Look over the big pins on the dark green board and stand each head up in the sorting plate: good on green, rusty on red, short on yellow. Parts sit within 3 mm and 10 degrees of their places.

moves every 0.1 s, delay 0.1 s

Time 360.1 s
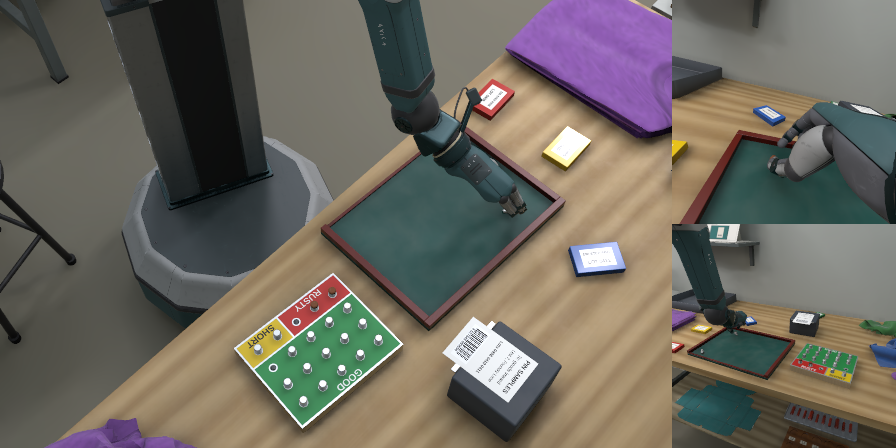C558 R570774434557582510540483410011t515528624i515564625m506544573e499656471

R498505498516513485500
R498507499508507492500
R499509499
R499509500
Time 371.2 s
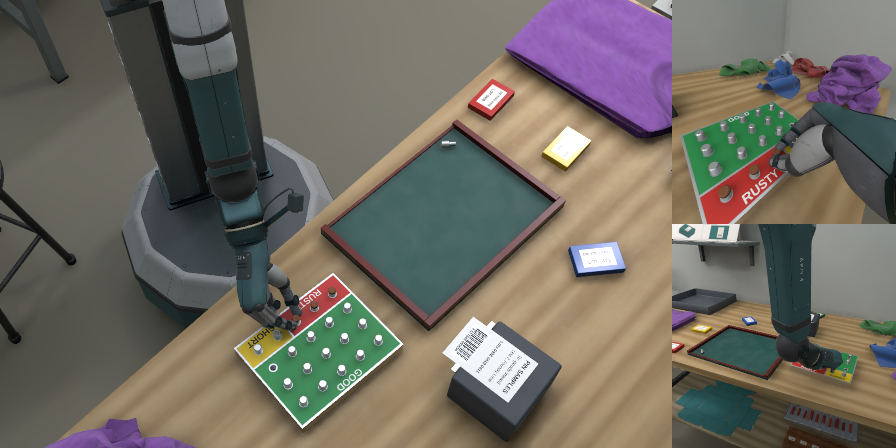C558 R479774381554581479465499406002t514533625i516556625m507544566e453647437

hold
R500501500t500503499i500498499
Rt499500500i500499500
Rt500498500i500502500
Rt500496500i500504500
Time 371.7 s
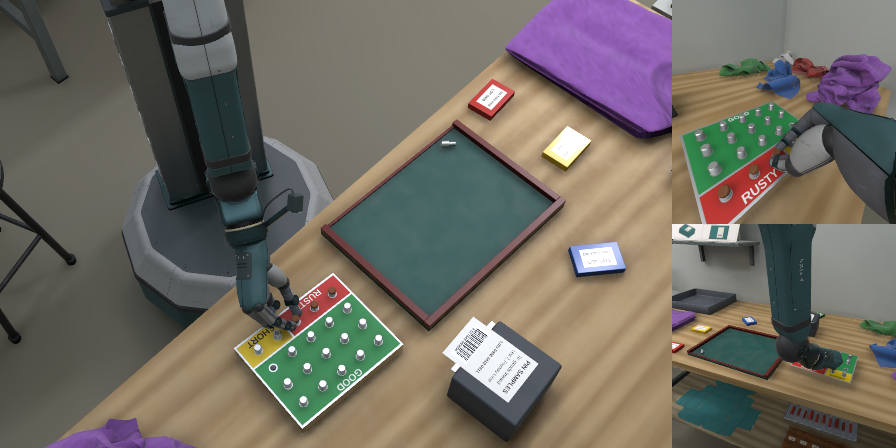C558 R479774381554581479465499406003t514533625i516557625m507544566e453648437

Rt500495500i500504500
hold
Rt500496500
R500499500t499496500i499503500m500500502
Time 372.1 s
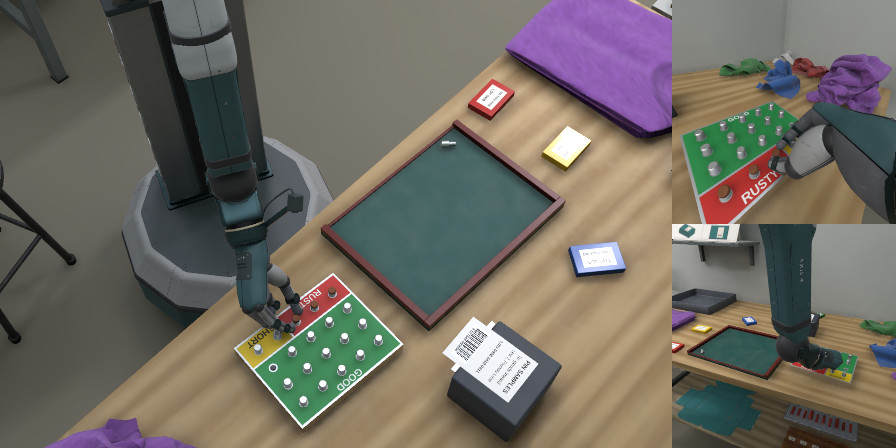C558 R479774381554581479465499406008t515529624i516561626m507544566e453648437

R500492500t500497500i499503500m500501503
R504483502500498501500t500499500m500501504
R522479512500489507500t500502500m500500502
R542480526500479513500t501503500m500500502
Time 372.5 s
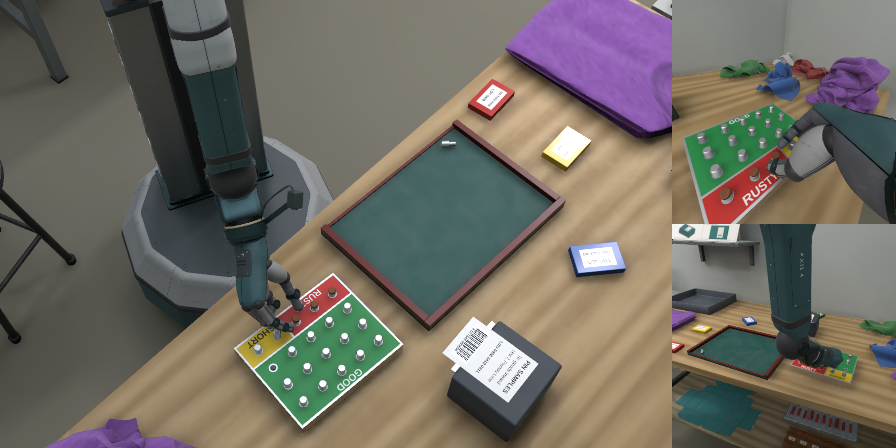C558 R479771381554582479466499406013t515526624i515564626m507545569e453644438

R555485536499472517500m499500502
R560490543498468519500t500502500
R560494548497466519500m500500502
R559495552497466519500
